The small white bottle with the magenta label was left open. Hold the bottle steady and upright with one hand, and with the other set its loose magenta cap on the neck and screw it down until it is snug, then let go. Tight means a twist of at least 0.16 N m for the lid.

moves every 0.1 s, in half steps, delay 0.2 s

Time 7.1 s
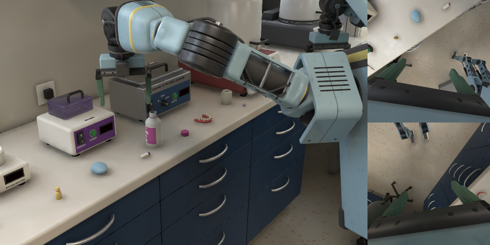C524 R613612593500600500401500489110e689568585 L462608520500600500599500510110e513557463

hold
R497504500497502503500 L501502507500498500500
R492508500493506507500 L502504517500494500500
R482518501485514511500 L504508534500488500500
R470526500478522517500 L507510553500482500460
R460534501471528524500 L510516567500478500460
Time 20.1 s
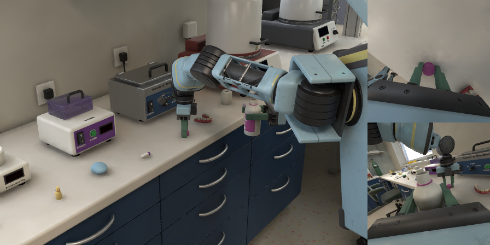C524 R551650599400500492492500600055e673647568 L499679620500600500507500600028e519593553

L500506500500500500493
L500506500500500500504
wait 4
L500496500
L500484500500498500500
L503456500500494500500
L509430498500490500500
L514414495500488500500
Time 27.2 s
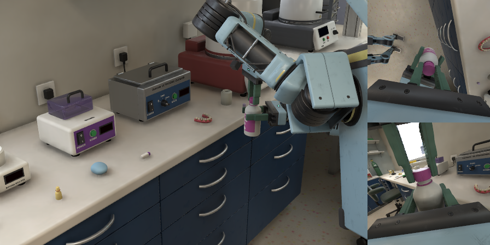C524 R551650600400500492492500600055e673647568 L558639600500600500478500597028e520557538

L499504499500606500500
L499504499499606501500
L500504497499606501500
L500504497499606501500e487524501
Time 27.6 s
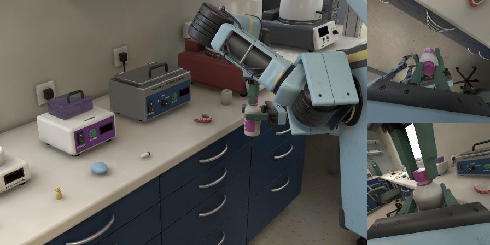C524 R551650600400500492492500600055e673647568 L558639600500600501551499586028e517561538

L499504499499606501500
L499504499499606501500
L499504499499606501500
L500504497499606501500
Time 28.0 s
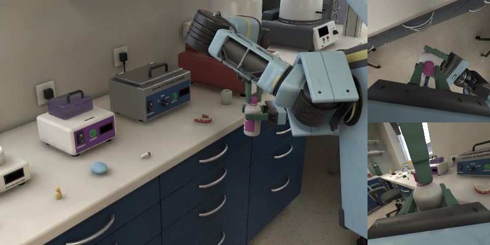C524 R551650599400500492492500600055e673647568 L558639600500600501597500523028e515565538

L499504499499606501500e493518501
L499504499499606501500
L499502499499606501500
L499502499500606500500
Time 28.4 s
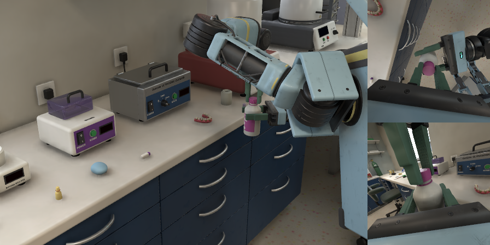C524 R551650599400500492492500600055e673647568 L558639600500600500585500447028e514568538

L499504499500606500500
L499502499500606503500
L499502499500606503500
L499502499500606500500
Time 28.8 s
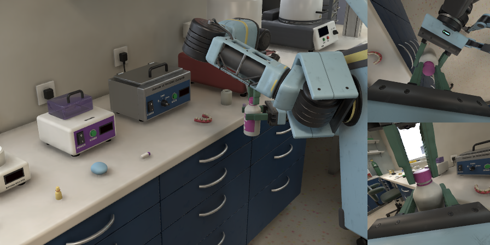C524 R550650600400500492492500600055e673647568 L558639600501600500521500402028e513570538

L497502500500604500500
L497502500501606501500
L500502500501602501500e496514501
L500502500501588501500
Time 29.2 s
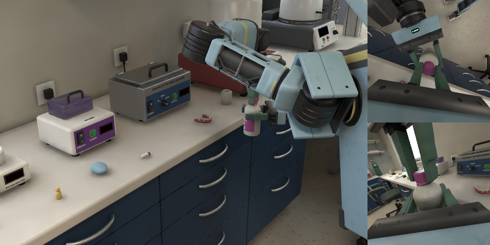C524 R550650600400500492492500600055e673647569 L558639600501600500444500417028e513572539

L499502499500568500500
L499500499500540500500
hold
hold
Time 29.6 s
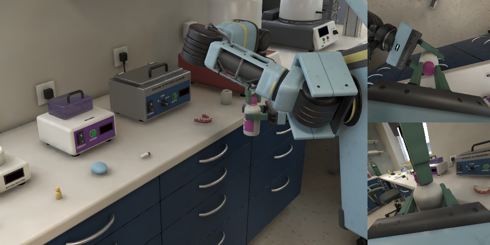C524 R551650600400500493493500600055e674647569 L558639600500600500406500467028e512574539

R500500500499498501516
hold
hold
hold
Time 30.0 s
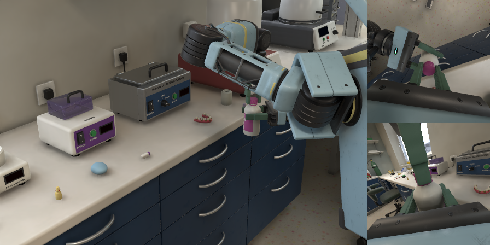C524 R551650600400500493493500600054e674647568 L558639600500600500404500473028e512574539

R501500499500500500525 L499500501
R507500499 L493500501
R514500501 L482500501
R527500503 L458498498
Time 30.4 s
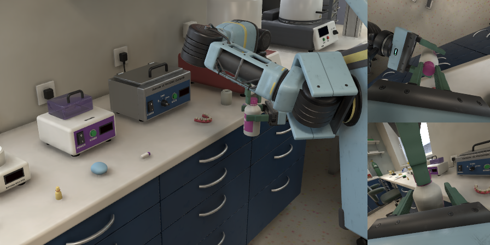C524 R551649600400500492492500600084e674647568 L558639600500600500404500474028e512574538

R535500503 L435498497500498500500
R535502503 L415498496500494500500
R528500501 L400498497500490500500
R517500501 L393498498500486500500e475522461
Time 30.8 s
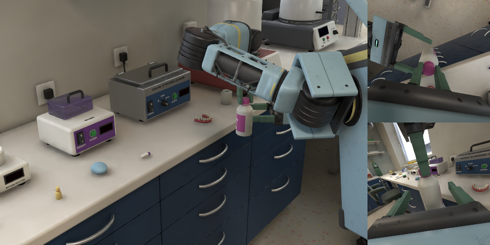C524 R556650600400500493493500600095e680649570 L549639599500600500404500473028e509575534

R508500500 L391498499500484503500e480520466
L392498500500482503500e486514472
L394498502500482500500e488516478
L392496500500484500500
